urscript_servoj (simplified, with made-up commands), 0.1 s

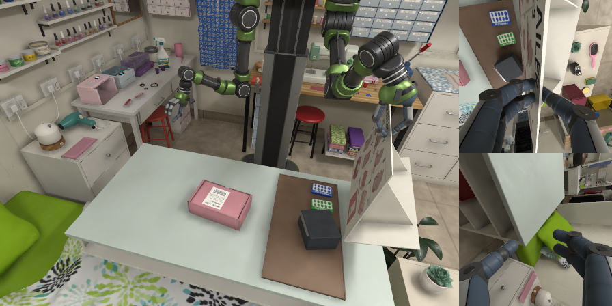R joints 52 -6 124 12 -103 -33, 431 -508 444, 83 -21 -52, 51 -13 85, 50, tips 0 -34 145, 12 33 146, -12 33 146. L joints 6 59 78 -43 -103 -129, 743 375 727, 20 10 -97, 22 96 14, 0, tips 0 9 144, 12 -7 145, -12 -5 145. Torso joints 617. Base. Camera 1486 89 1156, -75 -20 -63, -27 96 2
right: servoj([0.8989, -0.0974, 2.1673, 0.2019, -1.8056, -0.5807])
right: rq_move(154)
right: set_thumb([0.000, -0.034, 0.145])
right: set_index([0.012, 0.033, 0.146])
right: set_middle([-0.012, 0.033, 0.146])
left: servoj([0.1081, 1.0364, 1.3608, -0.7432, -1.8012, -2.2557])
left: rq_move(255)
left: set_thumb([0.000, 0.009, 0.144])
left: set_index([0.012, -0.007, 0.145])
left: set_middle([-0.012, -0.005, 0.145])
set_torso([0.617])
set_base([0.000, 0.000, 0.0000])

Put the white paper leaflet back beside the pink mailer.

right: servoj([0.8993, -0.0975, 2.1667, 0.2025, -1.8048, -0.5813])
right: rq_move(153)
right: set_middle([-0.012, 0.034, 0.147])
left: servoj([0.0161, 0.9541, 1.5554, -0.7097, -1.8506, -2.3743])
left: set_thumb([0.000, -0.005, 0.137])
left: set_index([0.012, 0.006, 0.139])
left: set_middle([-0.012, 0.010, 0.138])
set_base([0.000, 0.000, 0.0003])
